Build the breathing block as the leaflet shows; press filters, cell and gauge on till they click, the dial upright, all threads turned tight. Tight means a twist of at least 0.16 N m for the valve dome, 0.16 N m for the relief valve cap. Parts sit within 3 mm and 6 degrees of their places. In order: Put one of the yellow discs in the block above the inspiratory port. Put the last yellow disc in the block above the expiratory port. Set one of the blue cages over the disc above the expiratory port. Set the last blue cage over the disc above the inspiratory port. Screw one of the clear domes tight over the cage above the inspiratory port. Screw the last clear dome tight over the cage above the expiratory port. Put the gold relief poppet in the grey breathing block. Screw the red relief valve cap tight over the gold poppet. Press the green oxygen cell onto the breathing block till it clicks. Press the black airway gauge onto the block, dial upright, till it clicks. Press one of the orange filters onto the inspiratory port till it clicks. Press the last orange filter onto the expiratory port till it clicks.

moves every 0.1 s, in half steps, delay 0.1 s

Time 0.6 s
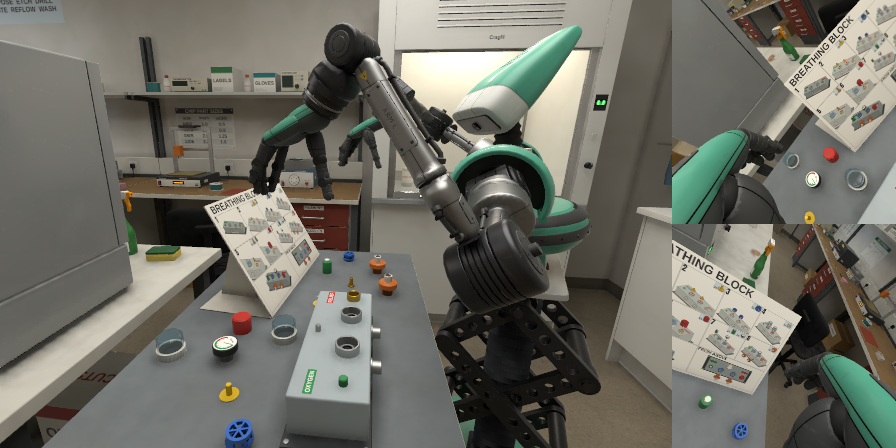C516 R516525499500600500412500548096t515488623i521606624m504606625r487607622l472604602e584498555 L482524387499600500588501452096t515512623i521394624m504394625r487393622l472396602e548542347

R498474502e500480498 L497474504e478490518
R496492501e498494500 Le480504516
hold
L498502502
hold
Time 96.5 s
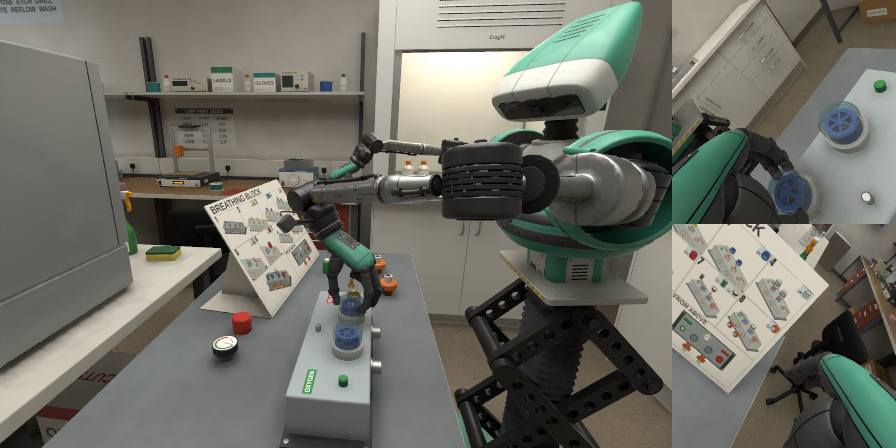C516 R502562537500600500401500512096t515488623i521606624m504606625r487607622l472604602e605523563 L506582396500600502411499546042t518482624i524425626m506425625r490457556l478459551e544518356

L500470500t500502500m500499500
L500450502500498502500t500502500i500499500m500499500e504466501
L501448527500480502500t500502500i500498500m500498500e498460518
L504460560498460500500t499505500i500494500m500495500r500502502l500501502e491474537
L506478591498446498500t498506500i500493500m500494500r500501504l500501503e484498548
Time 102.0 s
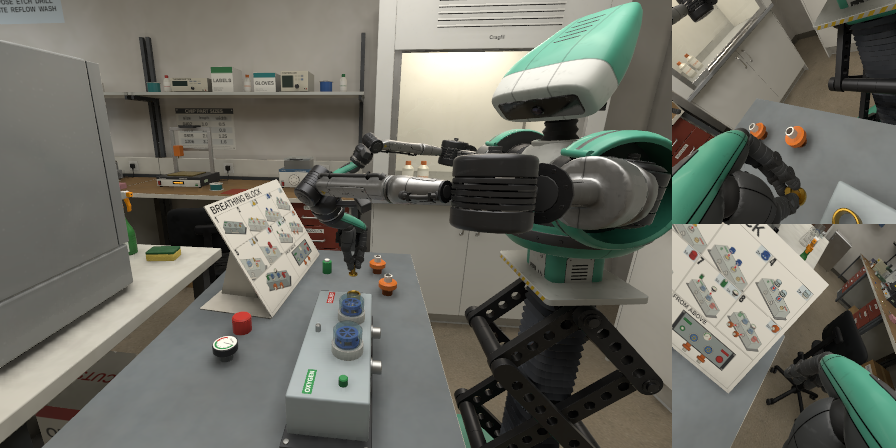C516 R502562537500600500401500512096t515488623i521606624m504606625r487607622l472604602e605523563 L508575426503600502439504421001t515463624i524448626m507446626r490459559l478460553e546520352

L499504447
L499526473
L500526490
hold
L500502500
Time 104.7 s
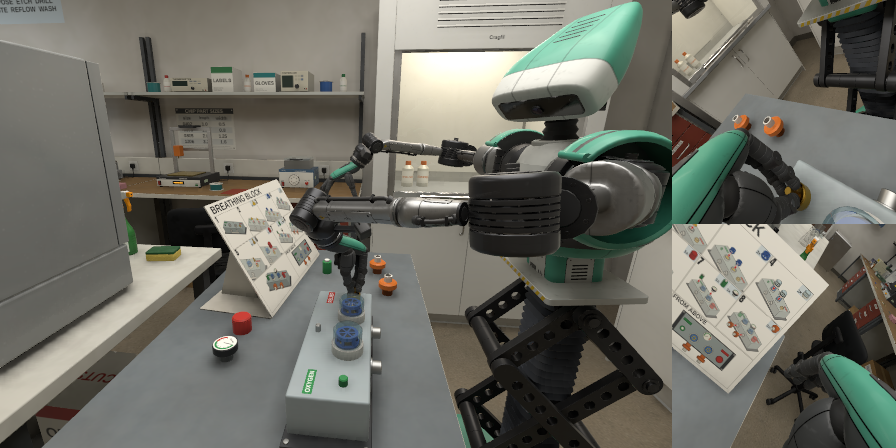C516 R502562537500600500401500512096t515488623i521606624m504606625r487607622l472604602e605523563 L508584415505600502439505421002t516463625i524447626m506446626r490458559l478460553e549524345

Lt500502500i500498500
Lt500503500i500497500m500497500
Lt500505499i500492499m500494499r500500502l500500501
Lt500503499r500502503l500500502
Lt500501500m500497500r500502503
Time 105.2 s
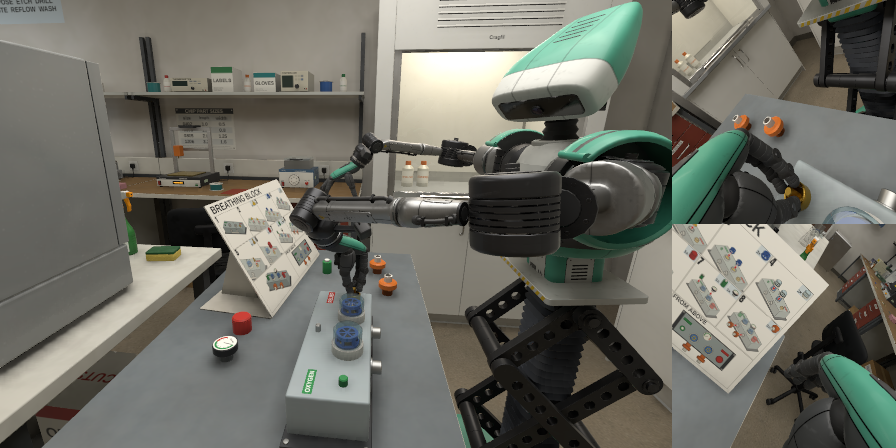C516 R502562537500600500401500512096t515488623i521606624m504606625r487607622l472604602e605523563 L508584415505600502439505421009t515467625i524444626m507442626r490458559l478460554e549524345

Li499498500r500502503l500500502
L500494500500498500500t500503500i499496500m500496500r500500502
L494476499500494500500t500509500i500491500m500491500r500500502l500500502
L484460499500482500500t500514500i500486500m500486500r500500502e503480495
L465460499498462500500t500516500i500485500m500485500l500500502e506474493
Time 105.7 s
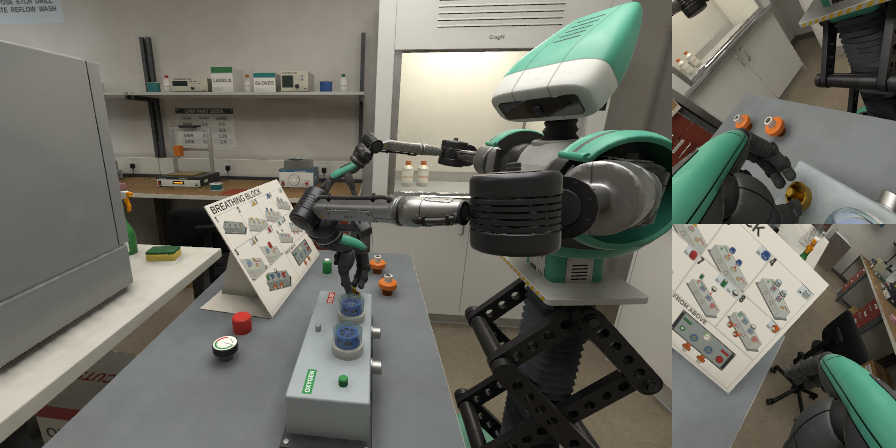C516 R502562537500600500401500512096t515488623i521606624m504606625r487607622l472604602e605523563 L507582415505600502440505420022t515472624i524435625m507435625r490460563l478460557e549524344

L449470500496442499500r500499502l501501502
L435474499496428501500l501501502
L431476498496424501500i500498500m500498500
L431476496495422503500e511476488
L435480497495422503500e510474490
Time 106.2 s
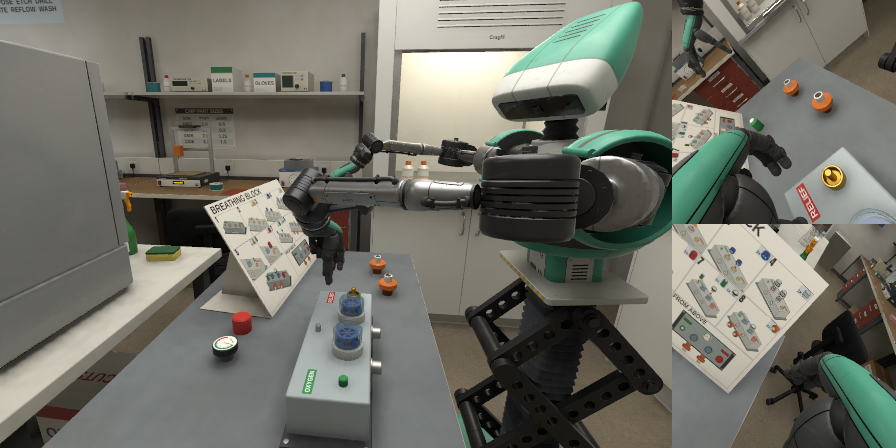C516 R502562537500600500401500512096t515488623i521606624m504606625r487607622l472604602e605523563 L494574415504600502485502401052t515487624i524420625m507420625r491460566l479461559e551519342

L440484496497422504500e512468490
L444490495497424504500
L446496495497422504500
L444504497497422504500
L433516497497422504500e487462534
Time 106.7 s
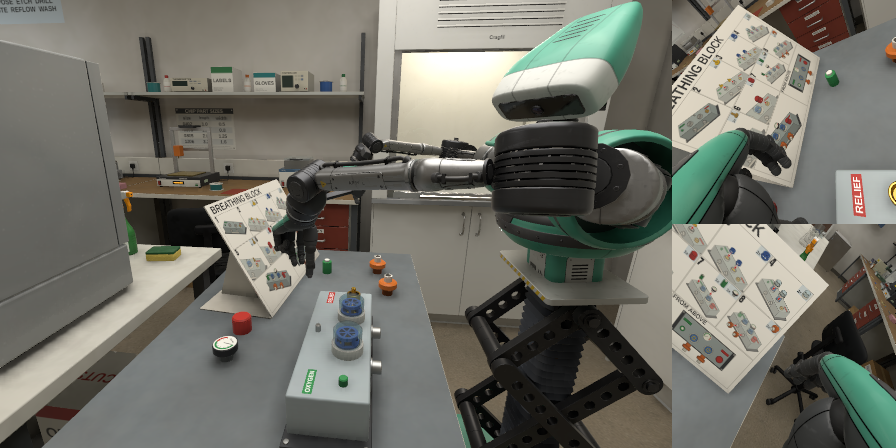C516 R502562537500600500401500512096t515488623i521606624m504606625r487607622l472604602e605523563 L479571414502600501549500413053t515488624i524419625m507419625r491460566l479461560e553511341

L423528499497426504500e473476552
L407542504497432504500e459498571
L401552506497442504500e454518587
L407550508497458504500
L423548507497474504500
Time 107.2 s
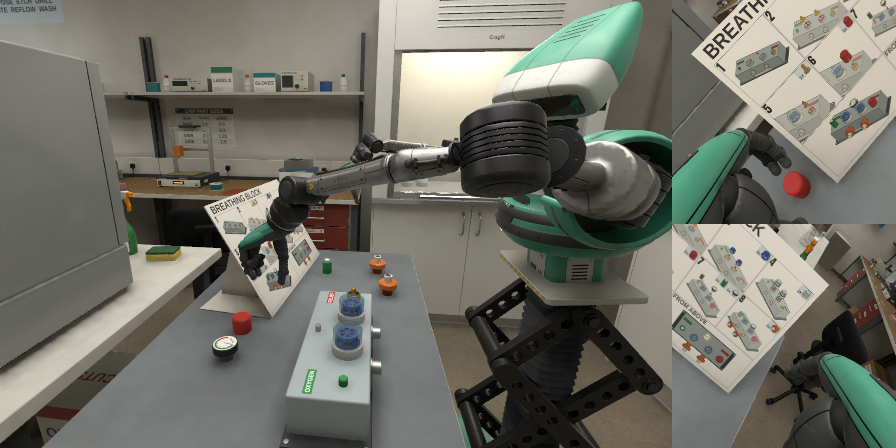C516 R502562537500600500401500512096t515488623i521606624m504606625r487607622l472604602e605523563 L459578415501600501590500456053t515488624i524419625m507419625r491460566l479461560e546508355

L444540507500488502500
L462536505500496502500
L481524502
hold
L498500500
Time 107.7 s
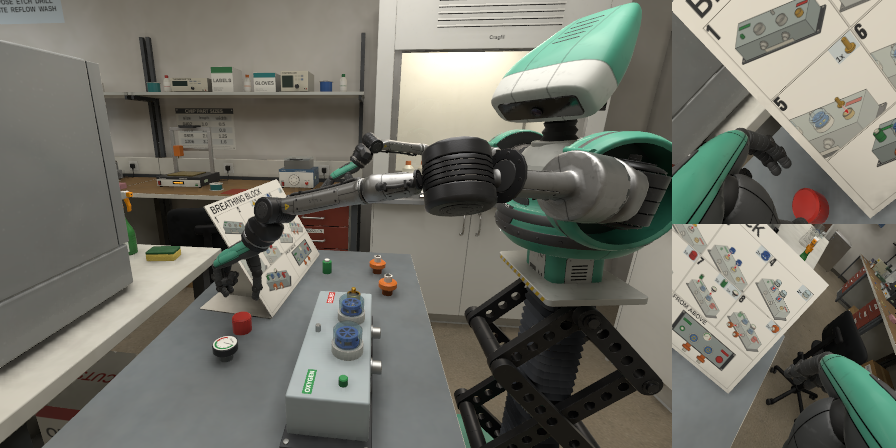C516 R502562537500600500401500512096t515488623i521606624m504606625r487607622l472604602e605524563 L446588416500600500594500467053t515488624i524419625m507419625r491460566l479461560e540518368

hold
hold
L502502500
L501516494
L502530488
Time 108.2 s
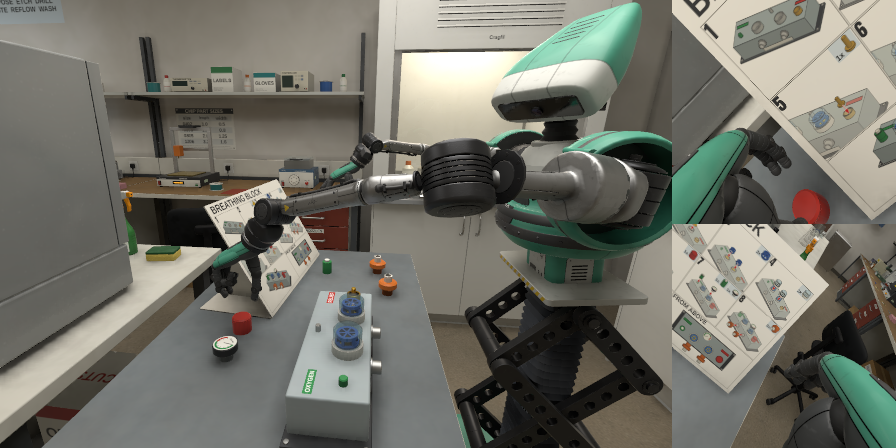C516 R502562537500600500401500512096t515488623i521606624m504606625r487607622l472604602e605524563 L446589416500600500594500467053t515488624i524419625m507419625r491460566l479461560e540518368

L502544488
L501546494
L500544498
L500534500t500496500i500503500m500503500e498516510
L500522500t500494500i500505500m500505500e498506510
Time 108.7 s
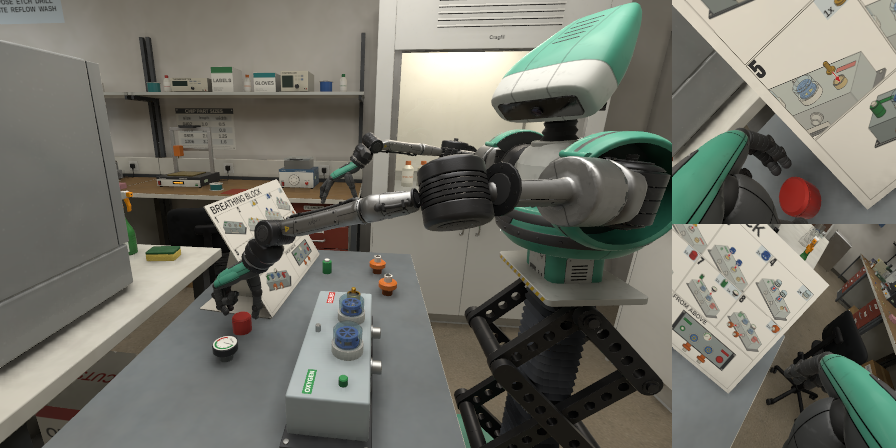C516 R502562537500600500401500512096t515488623i521606624m504606625r487607622l472604602e605524563 L446599414500600500594500467053t515487624i524419625m507419625r491460566l479461560e540524368

L500512500i500505500m500505500
L500506498t500496500i500505500m500505500
Lt500496500i500505500m500505500
Li500504500m500505500
Lt500496500i500504500m500505500
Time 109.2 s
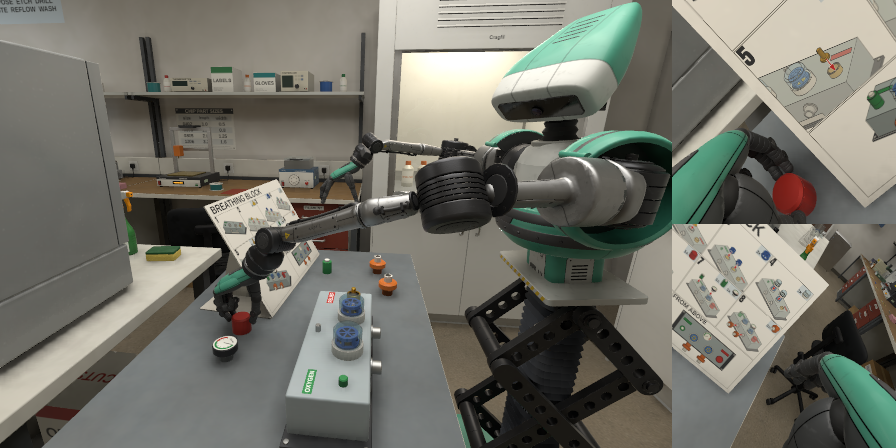C516 R502562537500600500401500512096t515488623i521606624m504606625r487607622l472604602e605523563 L446602414500600500594500467038t515481624i524427625m507427625r491460566l479461560e540525369

Lt500501500i500504500m500500499
Li500504500m500499500
Lt500494499i500501500m500504499
Lt501483497i499504499m500508498r499500497l500500498
Lt501481496i499505498m499509497
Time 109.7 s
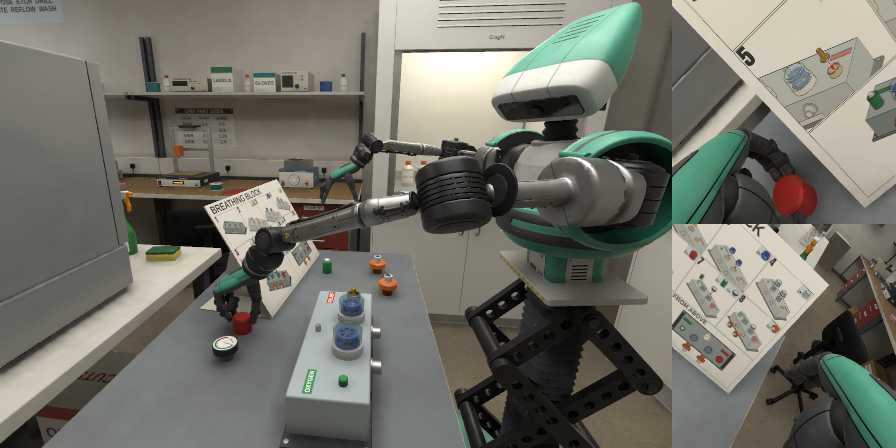C516 R502562537500600500401500512096t515488623i521606624m504606625r487607622l472604602e605523563 L446602414500600500594500467036t515481624i524430625m507429625r490460566l479461559e540525369

Li499507498r500500497l501500497
Lt501483496i499508498m500510497r500500497
L504486501500498500500t501482496l501499498
L510464500500494500500m500510497r500500497l500500498e506474481
L529442500500482500500i499508498l500500498e512456462
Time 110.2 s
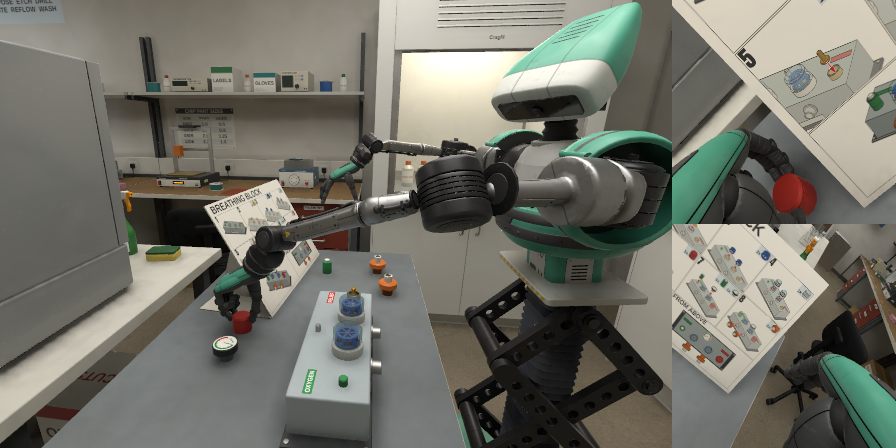C516 R502562537500600500401500512096t515488623i521606624m504606625r487607622l472604602e605523563 L446600414500600500595500468034t516479624i523430625m507429625r490460561l479460556e540524369

L555432499500466500500t501481496i499509498r500499497l500500498e519440449
L579430502500456500500t501479495i499510498m500512497l500499498e525432446
L596434501498452500500t501477494m500512496r500499498l500499498e530444445
L606438501498450500500i499510498r500499498l500499498e529448457
L608442501498450498500m499512496e529446469
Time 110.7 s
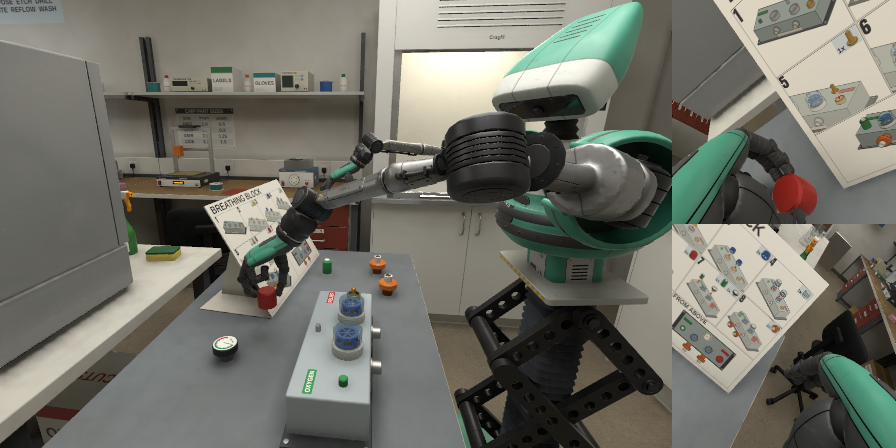C516 R502562537500600500401500512096t515488623i521606624m504606625r487607622l472604602e605523563 L463584414499600500600501499034t516479624i524431625m507429625r490459558l478459552e545511357

L610446502498450498500r499499499l500499499
L614452503498450498500
L614454503498448498500
L612462502499448496500r500499499e513460509
L604472503497450495500
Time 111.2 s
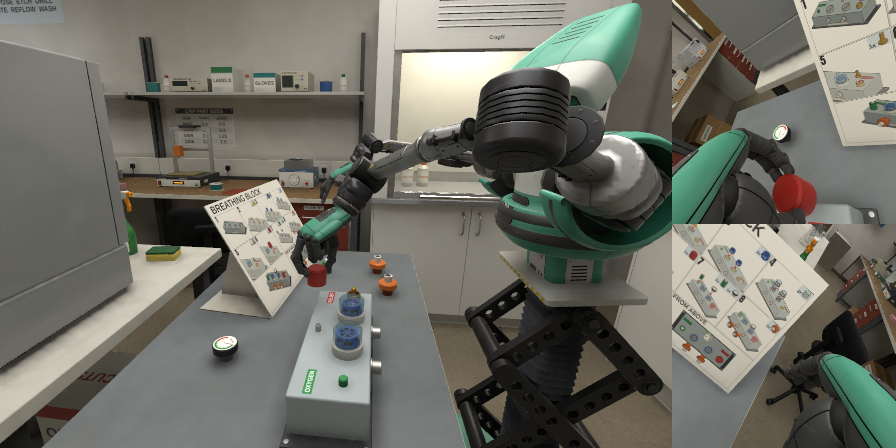C516 R502562537500600500401500512096t515488623i521606624m504606625r487607622l472604602e605524564 L490571415499600500591501541034t516479624i524431625m506429625r490458556l478458551e551500351

L587486501496454497500
L563506501496462497500
L536526501498476498500
L516530499
L506520499
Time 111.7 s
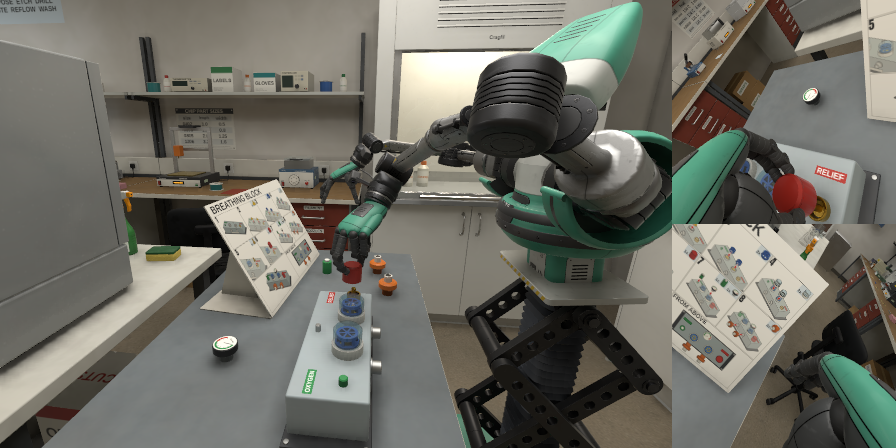C516 R502562537500600500401500512096t515488623i521606624m504606625r487607622l472604602e605523563 L507572415500600499574501567034t516479624i524431625m506429625r490457556l478458551e551495355

hold
hold
L502498500
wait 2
L502502502
L501504504500498498500
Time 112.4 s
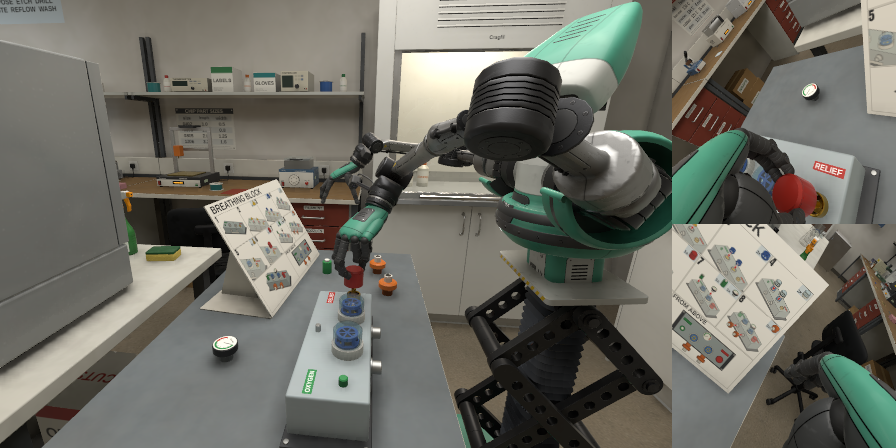C516 R502562537500600500401500512096t515488623i521606624m504606625r487607622l472604602e605523563 L507573415500600499574500567034t516479624i524431625m506429625r490457556l478458551e550496356

L502506509499498496500
L501508506
L501510504
L500510500
L500510500
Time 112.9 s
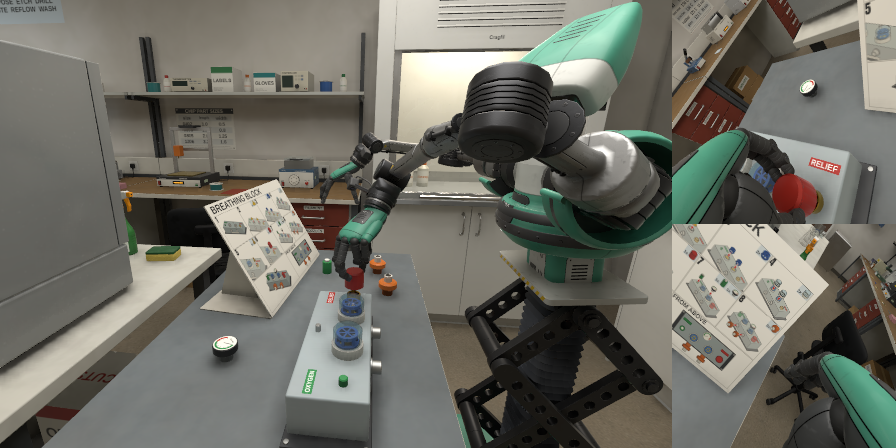C516 R502562537500600500401500512096t515488623i521606624m504606625r487607622l472604602e605523563 L507575416502600498574499568034t516479624i524431625m506429625r490457556l478458551e549497358

L500512500
L502512500
L502512500
L500512500
L500512500e499498504
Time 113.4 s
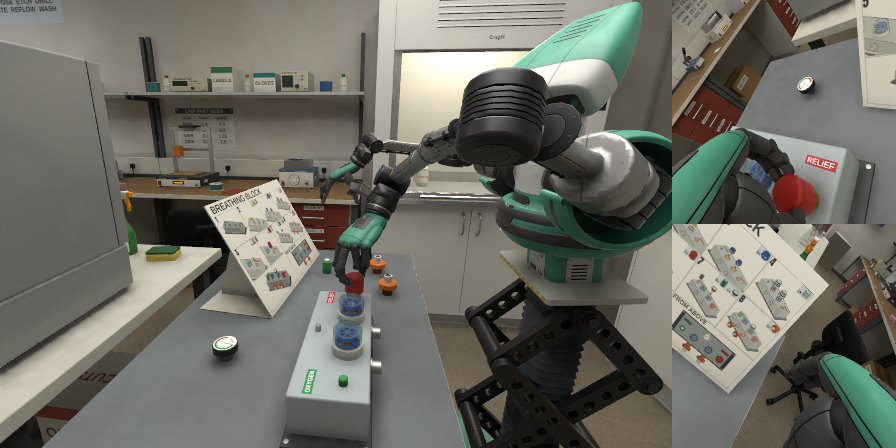C516 R502562537500600500401500512096t515488623i521606624m504606625r487607622l472604602e605523563 L508578416502600498574499568034t516479624i524431625m506429625r490457556l478458551e548499358

L500512498
L500510500
L500510500
L500510500
hold
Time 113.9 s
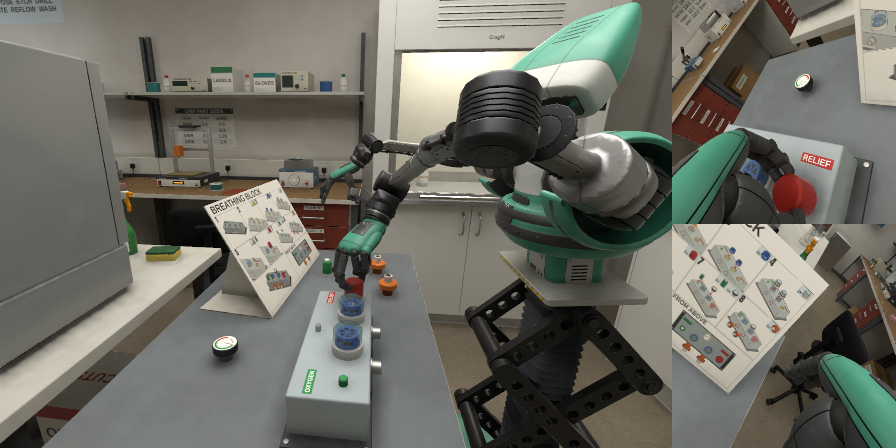C516 R502562537500600500401500512096t515488623i521606624m504606625r487607622l472604602e605523563 L507581417502600498574499568034t516479624i524431625m506429625r490457556l478458551e548499359

hold
L500502500500526500500
L500502500500554500500
L500502500500584500500e532496435
L502502502500602498500t500477494
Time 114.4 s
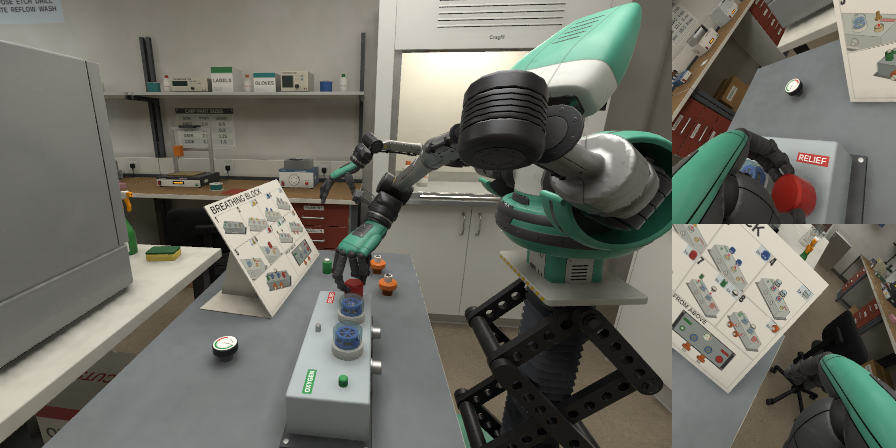C516 R502562537500600500401500512096t515488623i521606624m504606625r487607622l472604602e605523563 L507582416502600498584500555033t515479624i524431625m506429625r490457556l478458551e549499356

L502502502500616498500e554528397
L504502503502618498500e555556399
L502502500502610500500
L502502500502604500500
L502504500500594500500
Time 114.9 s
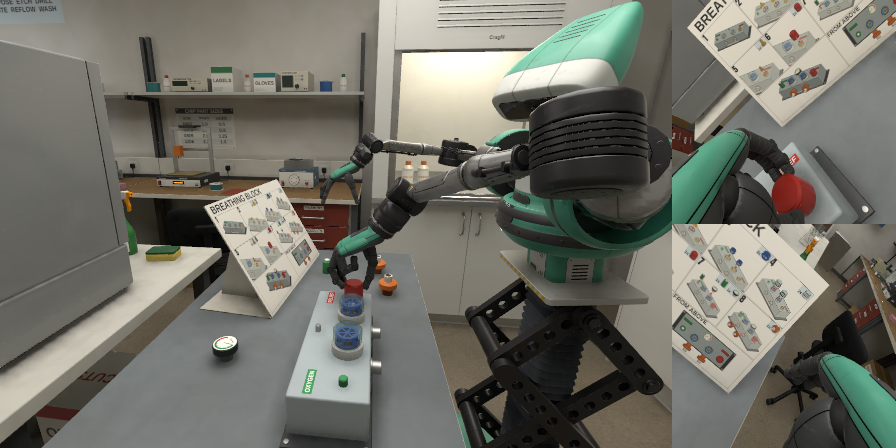C516 R502562536500600500401500512096t515488623i521606624m504606625r487607622l472604602e605523563 L508582417500600496594499466033t514479624i524431625m506429625r490457556l478458551e561506334

L502502500500586500500
L502502502502580498500
L500502502502580498500
L500502502502582498500
L502500502500584498500
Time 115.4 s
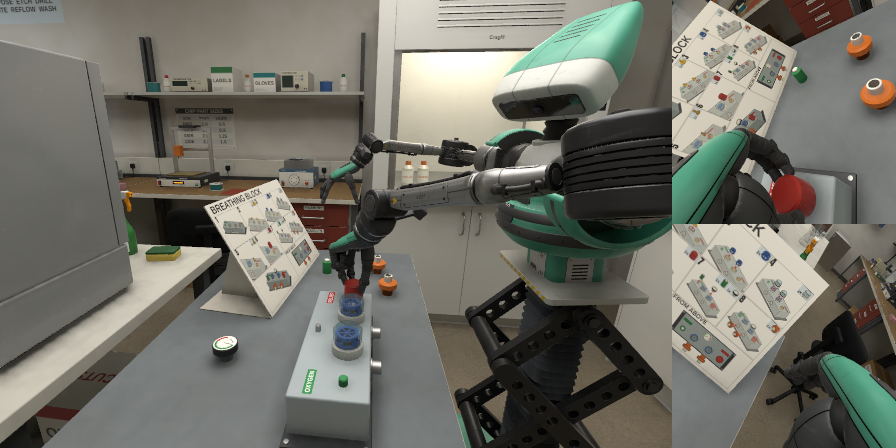C516 R502562536500600500401500512096t515488623i521606624m504606625r487607622l472604602e605523563 L508582416497600497546499411033t514479624i524432625m506430625r490457556l478458551e565511329

L502500502500594498500
L500500502500608498500
L500500502500616498500e440524563
L500500502500618498500
L500500502500618498500e440510586
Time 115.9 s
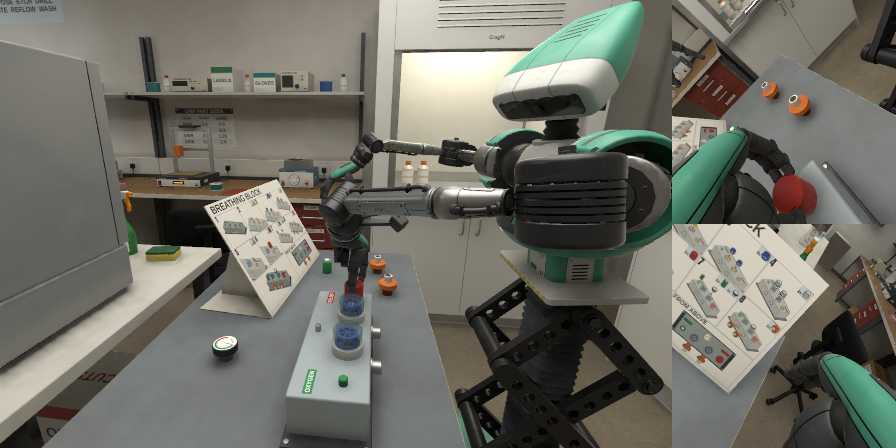C516 R503562536500600500401500512096t515488623i521606624m504606625r487607622l472604602e605523563 L508582416495600500465498406033t516479624i524431625m506430625r490457556l478458551e555519336

L500500502500620498500
L499498504498620500500e452498596
L499498504498618500500
L499498504498618500500e468496587
L499498504498616500500
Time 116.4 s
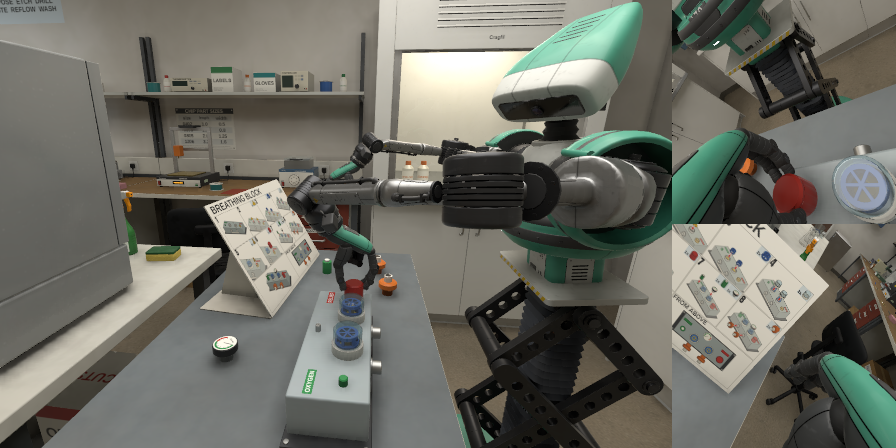C516 R502562536500600500401500512096t515488623i521606624m504606625r487607622l472604602e605523563 L508582415497600504402498480033t517479624i524431625m506430625r490457556l478458551e543520357

L499498504496602499500e486488558
L499498504496580499500
L499498504498550500500
hold
hold
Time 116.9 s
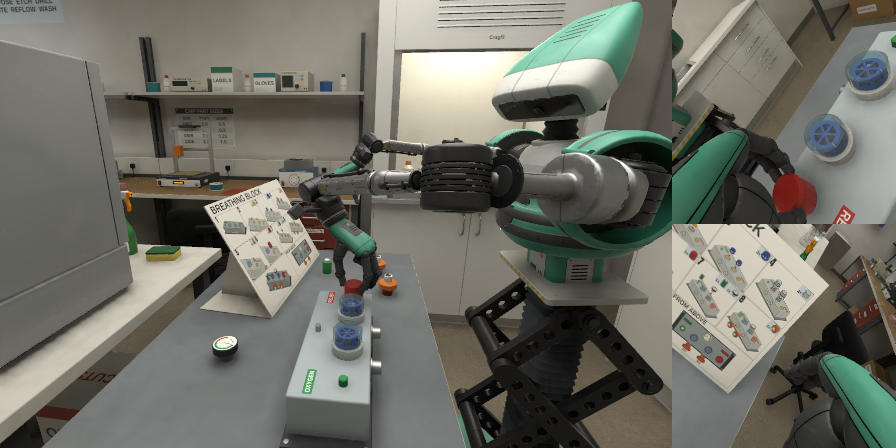C516 R502562537500600500401500512096t515488623i521606624m504606625r487607622l472604602e605523563 L508582415500600504415498553033t517479624i524430625m506430625r490457556l478458551e540519369

Lt497477494i498511497m501512496
hold
Lt498486497i499507498m500507498
L500498502498498500500t501498500i500501500m499502500
L500498500500492500500t501501500i500499500m499500500
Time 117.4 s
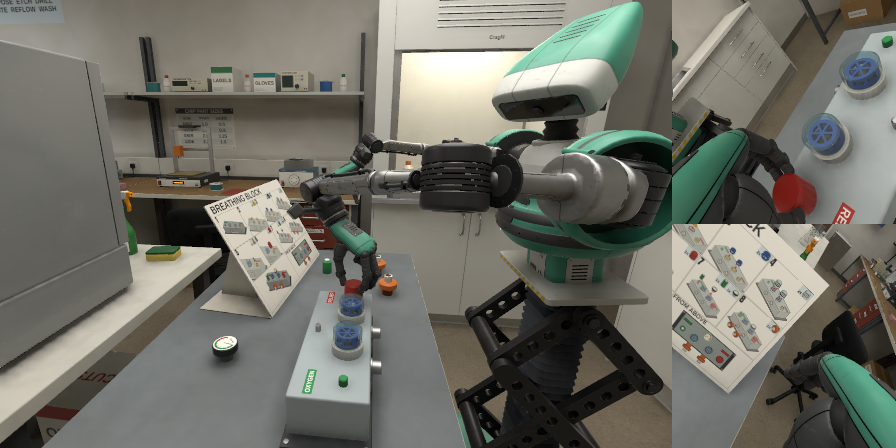C516 R502562536500600500401500512096t515488623i521606624m504606625r487607622l472604602e605523563 L508582415500600504417498555034t515478624i524430625m507429625r490457556l478458551e540519369

L500498500500478500500t501502500i500499500m499499500
L502500500500456500500t501502500i500498500m500499500e503502486
L502500500500424500500t501502500i500498500m500498500
L504498501500398500500t500506500i500492500m500493500r500501502l500501502e512506449
L504498499500384500500t499507500i499489500m500492500r500501504l501502503
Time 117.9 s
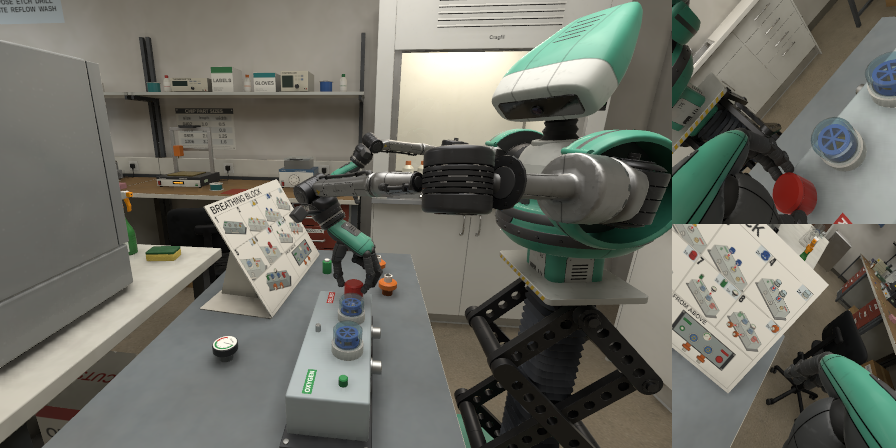C516 R502562537500600500401500512096t515488623i521606624m504606625r487607622l472604602e605523563 L508582416499600504404498529040t517481624i524427625m506426626r490457556l478458551e541519367

L504498499500382500500t499505500i499493500r500503505l501502506e529502418
L504500499502382500500t499502500r500501506l500501504
L504500501502382500500i500501500r500500504l500500502e547496408
L504500503502382498500r500499503l500500502
L504498503502382500500r500500502e560488416
